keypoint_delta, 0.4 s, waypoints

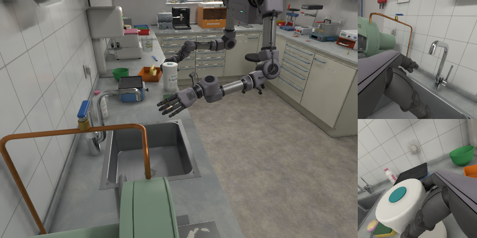R -64 528 1544, -4 47 -88, -100 0 5, 94, tips 14 -11 123, 25 100 126, 5 95 125, -15 93 122, -38 93 108. L -59 476 919, -82 56 10, 31 30 90, 96, tips 15 12 123, 26 -105 124, 5 -106 125, -16 -106 122, -40 -102 103. Base. Camera 828, 0 51 86, 100 0 0

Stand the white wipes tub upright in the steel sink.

R516458509484502499512502500t504539504i499482502m500487499r500500500l500500500 L500500500 B500500500
